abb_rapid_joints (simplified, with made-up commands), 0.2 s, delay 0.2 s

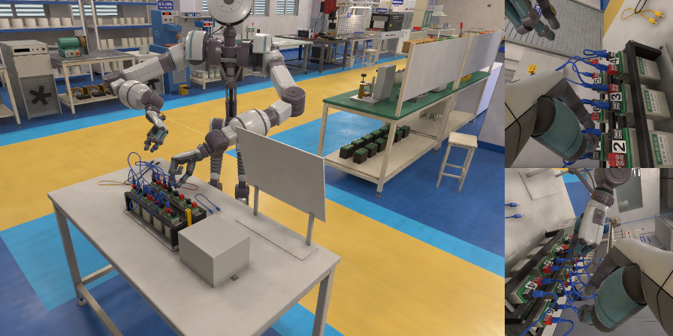R joints 50 63 -56 120 28 -45 -1, 677 -264 288, 60 -30 -74, 55 83 12, 8, tips 22 38 153, 24 78 155, 8 54 93. L joints 78 24 -93 75 103 -18 -79, 809 -113 189, 62 -23 -75, 18 97 -16, 0, tips 21 -43 153, 25 -70 155, 9 -56 78. Torso joints 569. Base. Camera 2100 315 920, -90 -7 -44, -9 100 3
T_ROB_R: MoveAbsJ [49.8,62.7,-56.5,119.6,27.7,-45.2,-1.1], v10, fine, tool0;
T_ROB_R: g_MoveTo 8.1;
T_ROB_R: Set_thumb [21.5,37.8,153.0];
T_ROB_R: Set_index [23.7,78.1,154.7];
T_ROB_R: Set_middle [8.3,54.5,93.0];
T_ROB_L: MoveAbsJ [77.5,23.8,-93.1,75.2,103.4,-18.1,-79.5], v10, fine, tool0;
T_ROB_L: g_MoveTo 0.0;
T_ROB_L: Set_thumb [20.8,-43.0,152.7];
T_ROB_L: Set_index [24.9,-70.1,154.7];
T_ROB_L: Set_middle [9.0,-56.0,78.4];
Set_torso [569.4];
Set_base [0.0,0.0,0.0];

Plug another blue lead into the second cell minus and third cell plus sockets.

T_ROB_R: MoveAbsJ [49.9,62.8,-56.4,119.6,27.7,-45.3,-1.1], v10, fine, tool0;
T_ROB_R: g_MoveTo 8.3;
T_ROB_R: Set_thumb [21.4,38.0,153.0];
T_ROB_R: Set_index [23.6,78.0,154.7];
T_ROB_R: Set_middle [8.3,54.5,93.2];
T_ROB_L: MoveAbsJ [77.2,23.5,-93.0,74.5,104.0,-18.0,-80.6], v30, fine, tool0;
T_ROB_L: g_MoveTo 0.3;
T_ROB_L: Set_thumb [22.5,-54.6,149.6];
T_ROB_L: Set_index [26.6,-58.3,150.6];
T_ROB_L: Set_middle [9.1,-56.0,78.4];
Set_base [-0.1,0.0,0.0];
